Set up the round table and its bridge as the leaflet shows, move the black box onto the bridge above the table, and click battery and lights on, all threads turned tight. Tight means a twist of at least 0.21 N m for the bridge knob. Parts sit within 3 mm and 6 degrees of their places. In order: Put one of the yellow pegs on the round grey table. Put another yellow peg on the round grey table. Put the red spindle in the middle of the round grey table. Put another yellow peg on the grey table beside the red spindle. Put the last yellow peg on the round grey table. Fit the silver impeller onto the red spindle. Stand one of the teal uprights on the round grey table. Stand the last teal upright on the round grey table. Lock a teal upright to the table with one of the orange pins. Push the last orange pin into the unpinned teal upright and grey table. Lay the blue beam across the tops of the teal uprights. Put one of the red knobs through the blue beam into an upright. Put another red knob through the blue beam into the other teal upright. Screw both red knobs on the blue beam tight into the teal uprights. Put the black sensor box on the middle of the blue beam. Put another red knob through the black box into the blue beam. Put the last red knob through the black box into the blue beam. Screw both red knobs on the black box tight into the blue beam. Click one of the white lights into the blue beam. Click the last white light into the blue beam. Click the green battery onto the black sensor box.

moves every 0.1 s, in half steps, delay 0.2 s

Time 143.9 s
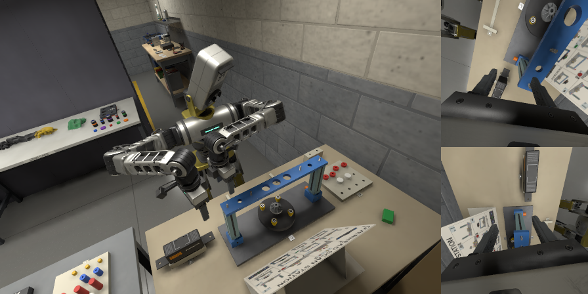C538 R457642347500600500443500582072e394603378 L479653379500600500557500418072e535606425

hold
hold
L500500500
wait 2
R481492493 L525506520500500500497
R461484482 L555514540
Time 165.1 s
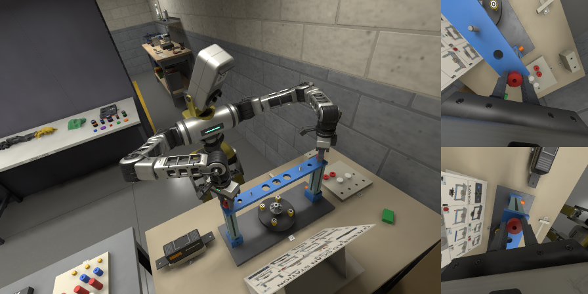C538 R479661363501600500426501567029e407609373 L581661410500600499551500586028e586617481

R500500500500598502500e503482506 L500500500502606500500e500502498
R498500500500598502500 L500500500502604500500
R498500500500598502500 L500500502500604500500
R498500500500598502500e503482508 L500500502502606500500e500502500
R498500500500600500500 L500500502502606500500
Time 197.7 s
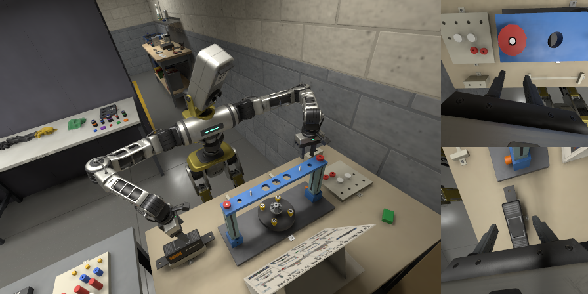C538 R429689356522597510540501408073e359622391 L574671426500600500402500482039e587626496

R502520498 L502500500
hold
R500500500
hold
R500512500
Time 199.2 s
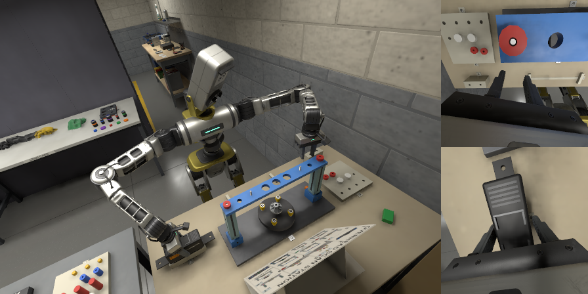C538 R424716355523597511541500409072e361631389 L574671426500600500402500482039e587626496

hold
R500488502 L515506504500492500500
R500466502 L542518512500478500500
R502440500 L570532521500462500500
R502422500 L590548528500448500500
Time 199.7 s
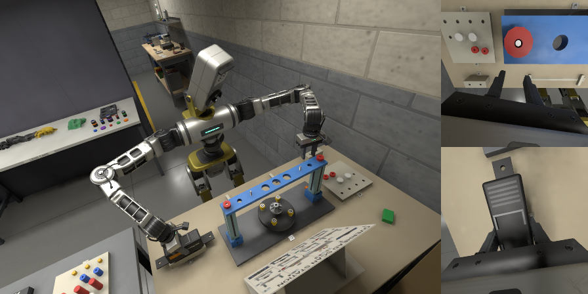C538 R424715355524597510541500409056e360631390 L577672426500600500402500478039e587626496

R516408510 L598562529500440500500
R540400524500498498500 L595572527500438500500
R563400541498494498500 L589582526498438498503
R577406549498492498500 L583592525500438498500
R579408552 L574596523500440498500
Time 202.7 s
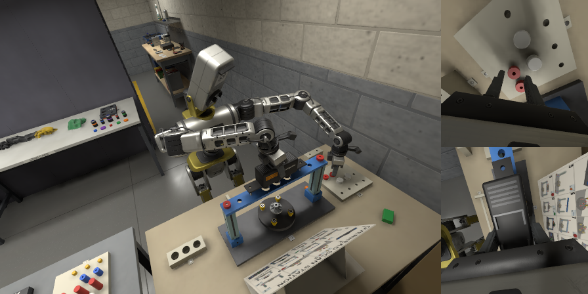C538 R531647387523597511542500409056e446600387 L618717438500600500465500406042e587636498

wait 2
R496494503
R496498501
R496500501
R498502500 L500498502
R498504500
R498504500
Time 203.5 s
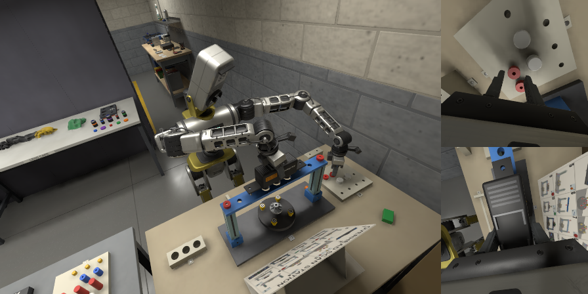C538 R530648387523597511542500409056e445600386 L618717438500600500465500406042e587636498

R498504500
R498506500
R498510500
R500494500
hold
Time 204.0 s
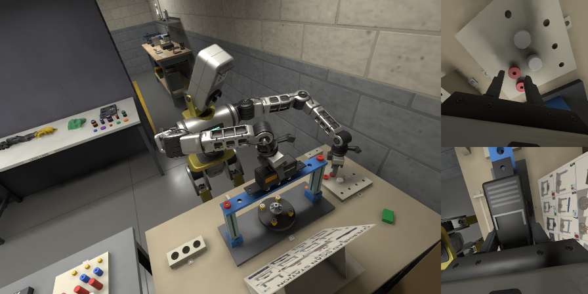C538 R530650387524597511542500409056e445601386 L618716438500600500465500406042e587636498

hold
hold
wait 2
R498494502
R498496502
R498498502
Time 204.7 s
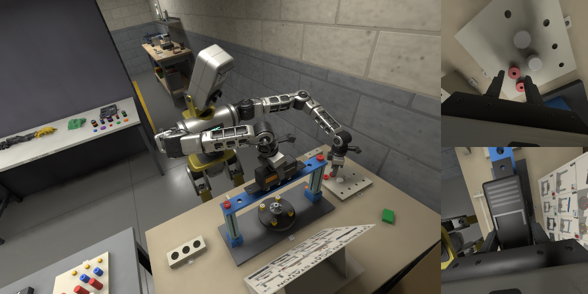C538 R530650386523597511542500409056e445601386 L618717438500600500465500406042e587636498

hold
R498500500
R498500502
R500500502
hold
R500498500
R498498498
R498498500
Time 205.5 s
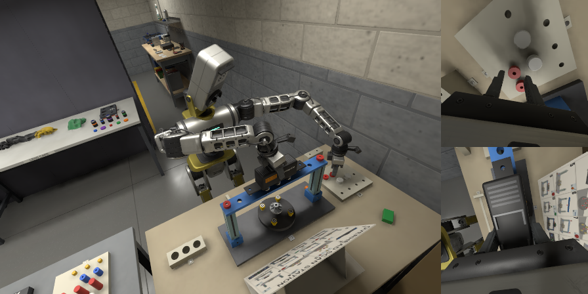C538 R530650387524597511541500409056e445601386 L618717438500600500465500406042e587636498

R496498503
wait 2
R498498502
R501498504
hold
R502498502
R504498501
hold
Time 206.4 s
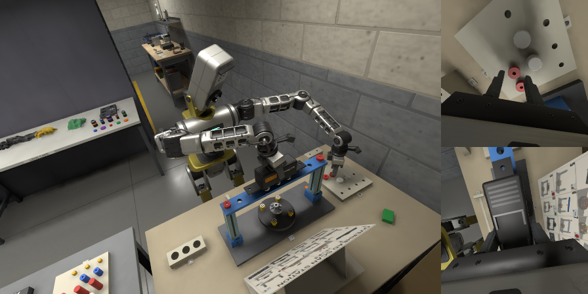C538 R530650387524597510541500409056e445601385 L618717438500600500465500406042e587636498

R504498499
R497492496
R496490499
R498496500
R498502500
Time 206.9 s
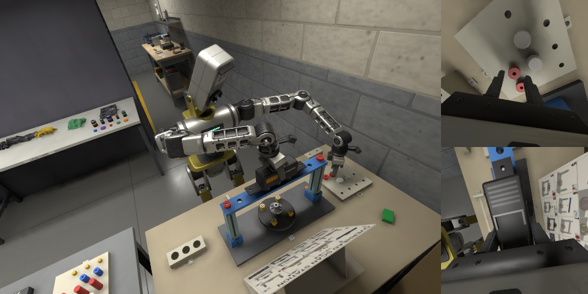C538 R531651387523597511542500409056e446601386 L618717438500600500465500406042e587636498

R498504500
R498504500
R498504500
R498504500
R498504500
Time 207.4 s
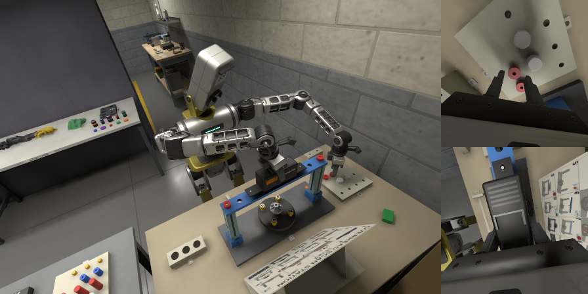C538 R531653387523597511542500409056e446602385 L618717438500600500465500406042e587636498

R498504500
R498504500
R498504500
R498504500
R498504500
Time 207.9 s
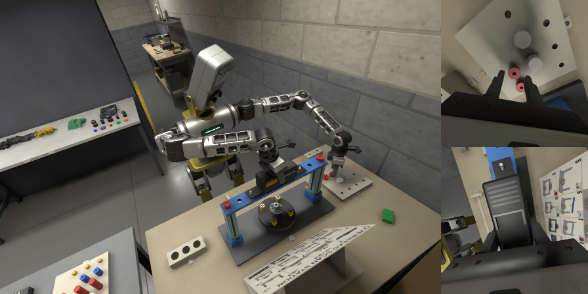C538 R531656387523597511542500409056e446604384 L618717438500600500465500406042e587636498

R498504500
R498508500500500502500
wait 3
R498506500498500502500
hold
R498504500
R500494500500500500500 L500500500
hold
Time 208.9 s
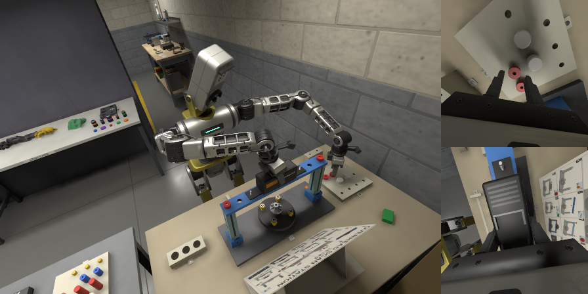C538 R531657387524597511541500409056e446604384 L618717438500600500465500406042e587636498

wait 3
R500500500500500500518 L500516500
L500532502
L500538502
L500532500
L498518500
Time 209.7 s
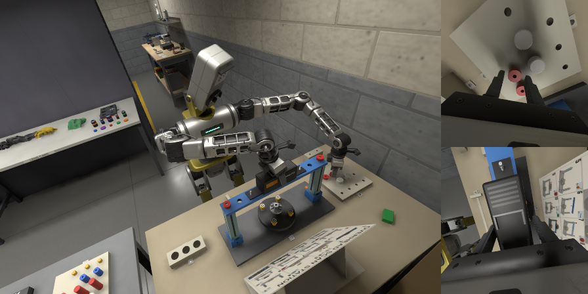C538 R531657387524596511541500409074e446604384 L618721438500600500465500406042e587637497

L498506500500500500474
L500500500
hold
hold
R500496500 L500496500
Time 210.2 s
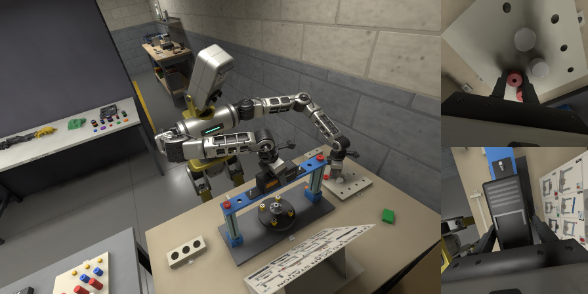C538 R531657387524597511542500409074e446604384 L618724438500600500465500406029e587638496

R500478500 L500474500
R500458500 L498450500
R500446502 L491438495
R500442502 L485438492
R500440500 L480438487
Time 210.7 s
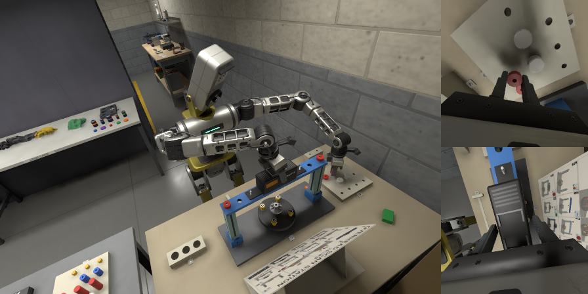C538 R531651387524597511541500409074e446603385 L617717438500600500465500406029e587637498

R496434501 L475440486
R475422508498494500500e482462515 L473440484
R452412518496488499500e459452509 L473442486
R431410527496484499500e439452501 L472440486
R420414531498484498500e431456501 L471440484
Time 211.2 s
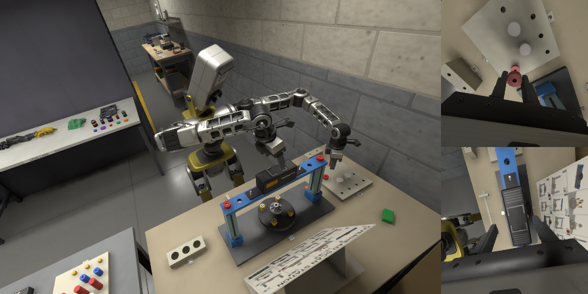C538 R527633388524597510544499410074e445596388 L611701435500600500465500406029e587634501

R418416531498486498500 L473442484
R418414533498488498500 L473442484
R416414533500494500500 L473440484
R416416531502502502500 L473442484
R418416531505512503500 L471442484
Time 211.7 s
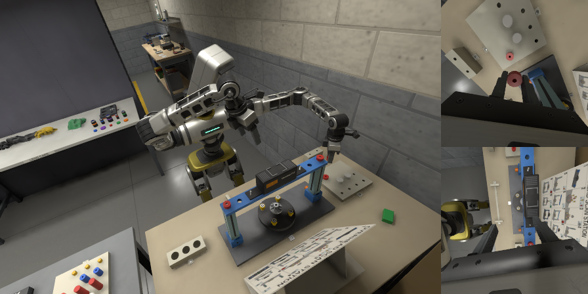C538 R506609396525596510555495417074e428584389 L604685431500600500465500406029e587631501

R422420531505520503500e450464530 L471442484e502480486
R437436526505520503500e460470529 L473442486
R456454517505516503500 L473440484
R479476507 L473442484
L473442484
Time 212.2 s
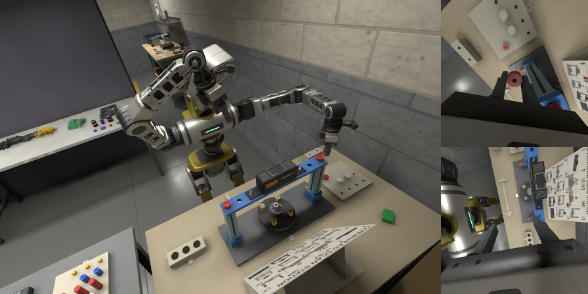C538 R486589404524596510544498410074e413576395 L596669427500600500465500406029e587627497

L471444484
L469444483
L466446479
L462450478
L458458476
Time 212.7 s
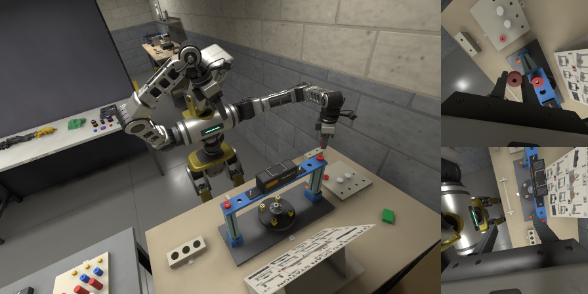C538 R485587405524597510542500409074e412575397 L588653422500600500465500406029e587623491

L454462475
L449468472e491470469
L447474470e489466467
R498500500 L444480468e487466468
L442486469
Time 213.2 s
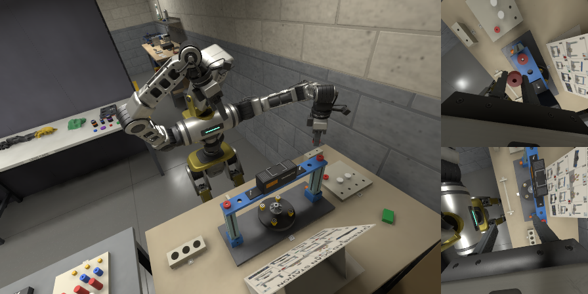C538 R485587404524597511542500409074e412575397 L576643415500600500465500406029e585616482

L442492469
L442498467
L442500467
L442500469
L442500469e479480459
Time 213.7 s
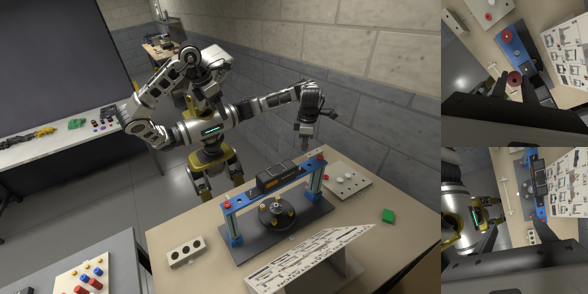C538 R485587404524597510542500409074e412575397 L560640406500600500465500406029e582610472

L442500467
L442500467
L440500469
L442500469
L442500467
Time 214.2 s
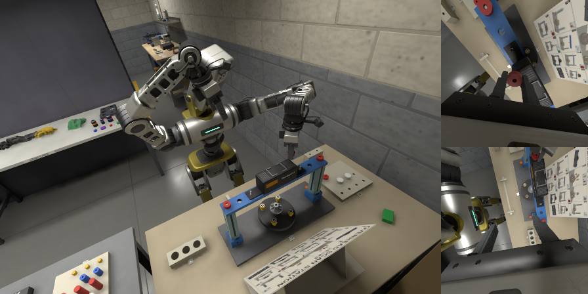C538 R485587404524597510542500409074e412575397 L545640397500600500465500406029e577606460

L442500467e467484459
L442500469
L442498469
L440500467
L440500467
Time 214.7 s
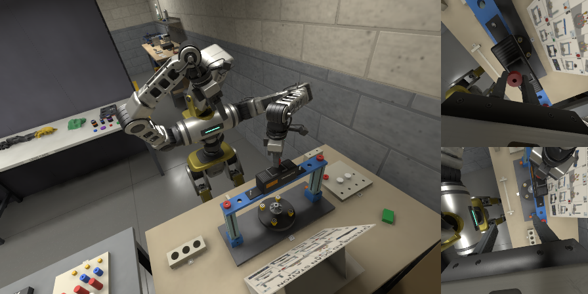C538 R485587405524597510542500409074e412575397 L527640388500600500465500406029e566602446

L442500469
L442500469e454490465
L442502469e450490465
L442502467
L444508468
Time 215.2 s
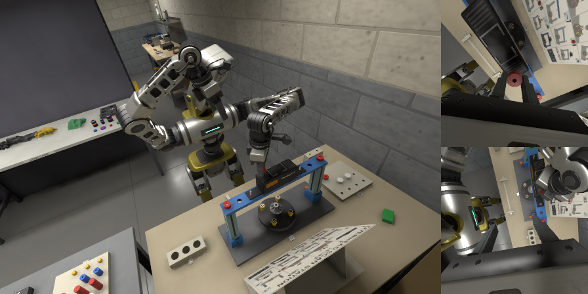C538 R485587404524597510542500409074e412575397 L513640380500600501465500406029e557601437

L460530478
L480554489
L495566497
L500560500e512520496
L500534500
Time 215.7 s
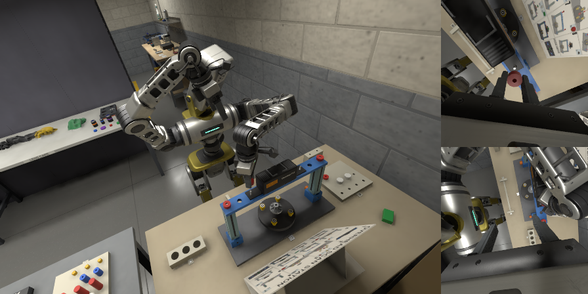C538 R485587404524597510542500409074e412575397 L503648374500600500465500406029e548604429

L500510500
hold
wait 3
R502500500
hold
hold
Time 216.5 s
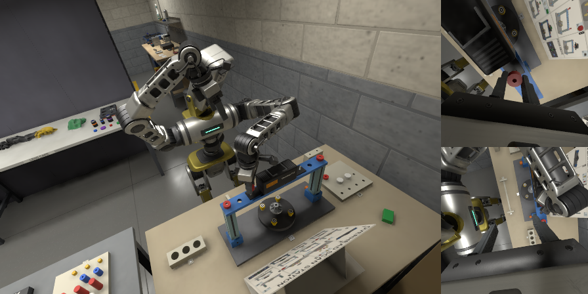C538 R485587404524597511542500409074e412575397 L503655374500600500465500406029e549606429

hold
L500502500
L500506500500500498500
L498510500
L498510500
L500510500
L500512500
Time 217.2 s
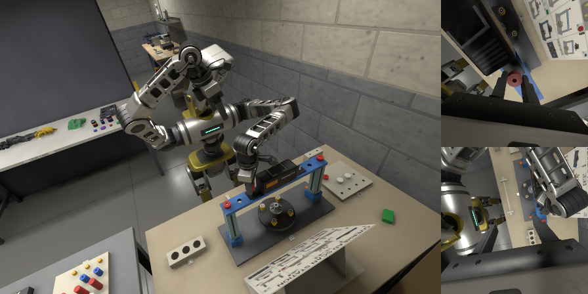C538 R485587404524597511542500409074e412575397 L503656374500600500465500406029e549607429

L500512500
L500514500
L500512500
L502510500
L502508500
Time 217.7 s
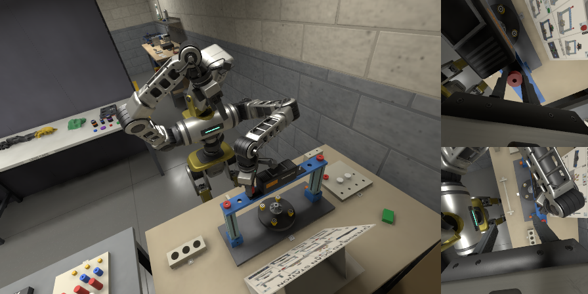C538 R485587404524597510542500409074e412575397 L502659374500600500465500406029e549608428

hold
hold
L500500500
hold
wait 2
L502500500500500500512
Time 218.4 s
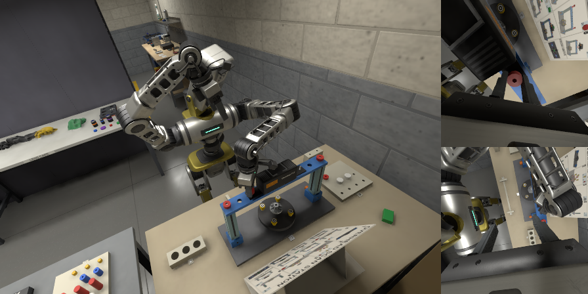C538 R485587404524597511542500409074e412575397 L502660374500600500465500406029e550609428

hold
hold
L500484500
L500464500
L500438500
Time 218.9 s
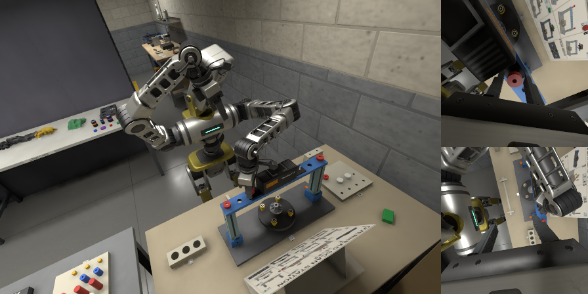C538 R485587404524597511542500409074e412575397 L503660374500600500465500406041e550609428

L502422502500498500500
L527424516500486500500e510462525
L560438535500470500500e539466544
L589464551500458500500e567480562
L602488559500450500500e578494573
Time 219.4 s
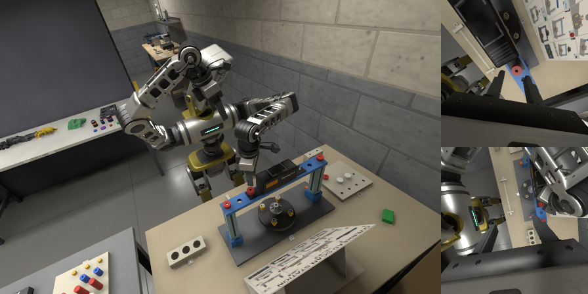C538 R485587404524597511542500409074e412575397 L507642376500600500472500404041e549602431

L607498560500446500500
L607500562500446500500
L609500562502448500500
L609500562502448500500e554512585
L607500562502446500500e546512586
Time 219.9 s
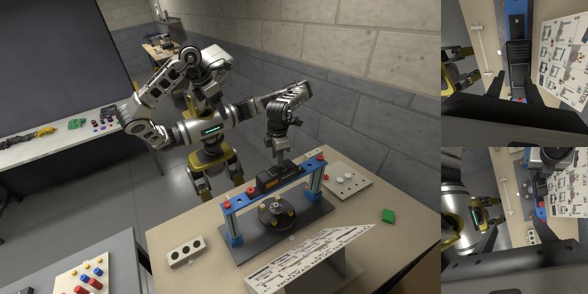C538 R485587404524597511542500409074e412575397 L534639392500600499518499402041e569601451

L607500562500446500500e539518583
L607500562500448500500e533524580
L607500562502448500500e526526575
L607504560502446500500e521526570
L605510560500444500500e517528566
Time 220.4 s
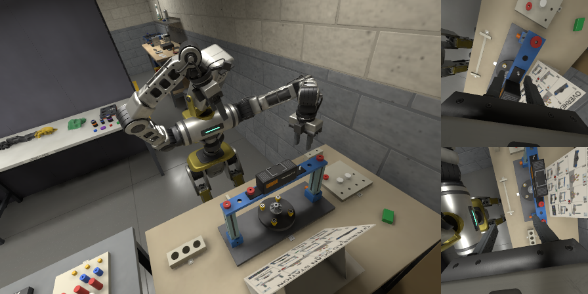C538 R485587404524597511542500409074e412575397 L563639409500600499563500422041e581606474

L600530557500440498500
L594552554502438498500
L578576544502438500500
L560596535500438500500
L544610525500442500500
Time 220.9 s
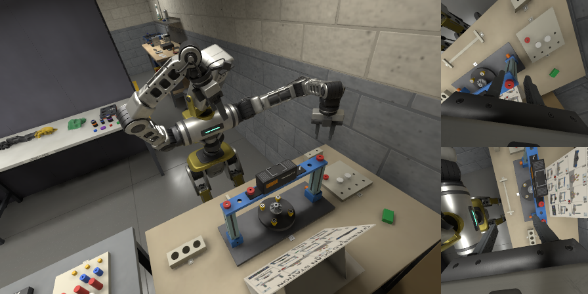C538 R485587404524597511542500409074e412575397 L590647425500600500595500467041e585615491

L533616519500444500500
L527620514500446500500
L525620514500448498500e499520516
L527618516500448498500
L527616516500448500500
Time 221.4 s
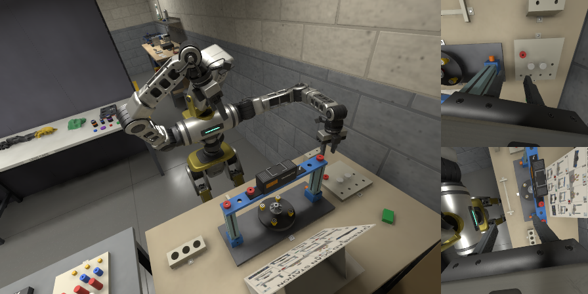C538 R485587404524597510542500409074e412575397 L600678431499600500598501521041e586627501

L525618514500450500500
L524614512500454500500
L515594508498470500500
L505570503498488498500
L500540500
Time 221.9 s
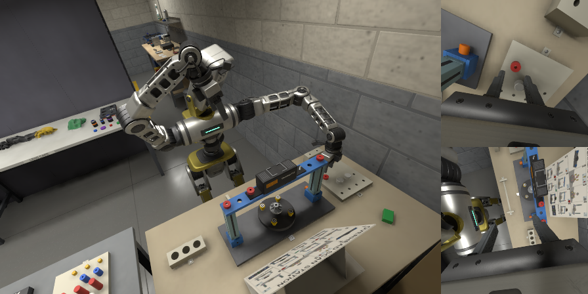C538 R485587404524597510542500409074e412575397 L607709435499600501579500561041e587631500

L500514500500500500500
hold
hold
L500516500
L500532500
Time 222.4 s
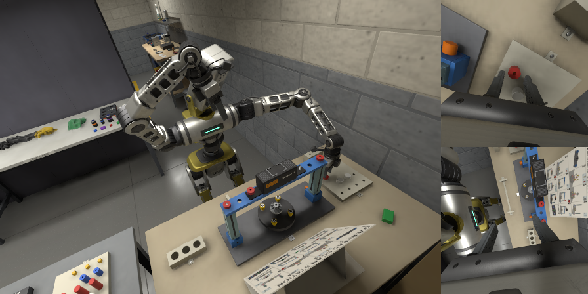C538 R485587404524597510542500409074e412575397 L607717435500600500577500564041e587633498

L500536500
L500530500
L500518502
L500506502500500500475
hold
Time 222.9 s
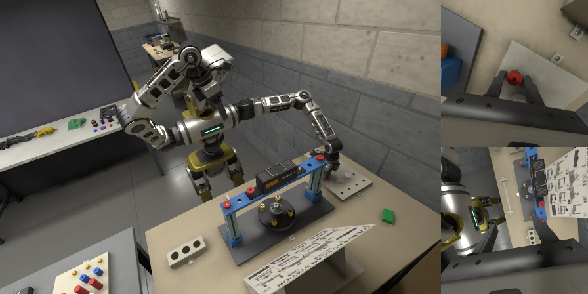C538 R485587404524597510542500409074e412575397 L607724435500600500577500563041e587634495

hold
hold
R500502500500498500497 L500494500
R498510498496484499500 L500468498
R495518497491466497495 L497438496500496500500
R493526493487448496500 L489408492500480500500
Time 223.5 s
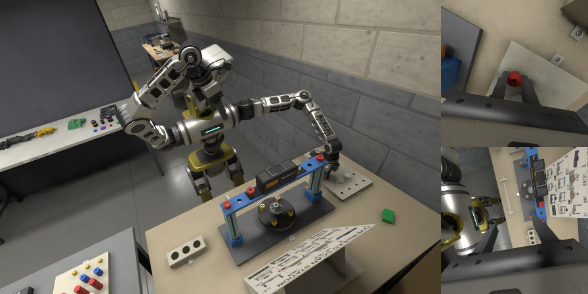C538 R485587404524597511542500409071e412575396 L607724435500600500577500563028e587635495

R493532493483436497496 L480388487500464500500
R493536493483432497500 L475380482500454500500
R493536493483432497495e498524476 L475380482502450500500e498476502
R493536493483432497500e497524478 L475380480502450500500e501472492
R493536493486432498495e500526476 L472378478500450502500e500472486
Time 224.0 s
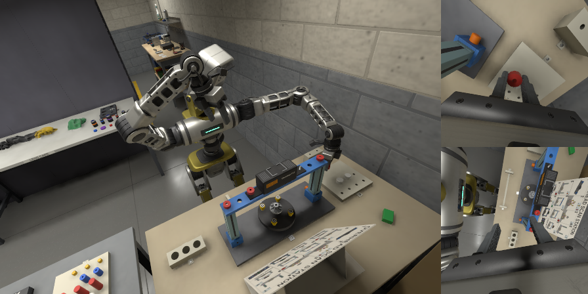C538 R483595403522597510579488440062e412581390 L604699432500600499561501579028e586631502

R493536493486430498500 L470380478500450502500e501470478
R495536493486430498496 L470382478500448500500
R493536493486432498500e492518487 L459388470502446500500
R493536493488432498495e488514490 L445398460502442500500
R493534493488430498500e489512492 L427422447500440500500
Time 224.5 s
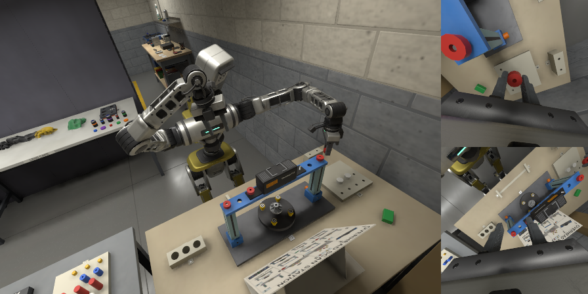C538 R482604401518598508598482502048e412589384 L596667427500600499518501598028e586623498

R497534492488430498500e493514491 L413446437500440500500
R500532490488430498500e500518488 L404472430500444500500
R502532488488430498496e504520487 L399488427498446500500
R508530485488430500500e503510493 L402502428498450502500
R512526484490430500500e506504497 L409510433498454502500
